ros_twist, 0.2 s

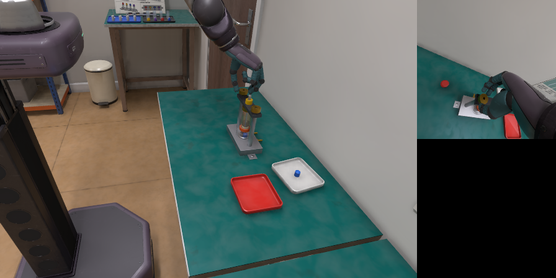R 588 -16 159, 0 0 -100, 96 -27 0, 26, tips 15 26 125, 24 68 126, 7 67 126, -10 40 66, -21 39 60. Base. Camera 306 -677 485, 21 78 -59, 97 -23 5

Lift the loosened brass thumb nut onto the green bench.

twist: {linear: {x: -0.001, y: 0.001, z: -0.004}, angular: {x: 0.00, y: 0.01, z: 0.08}}
gripper: {position: 0.016}
thumb: {thumb_x: 0.000, thumb_y: 0.023, thumb_z: -0.001}
index: {index_x: 0.000, index_y: -0.030, index_z: -0.001}
middle: {middle_x: 0.000, middle_y: -0.024, middle_z: 0.000}
ring: {ring_x: 0.000, ring_y: 0.000, ring_z: 0.000}
little: {little_x: 0.000, little_y: 0.000, little_z: 0.000}
cmd_vel: {linear: {x: 0.000, y: 0.000}, angular: {z: 0.00}}
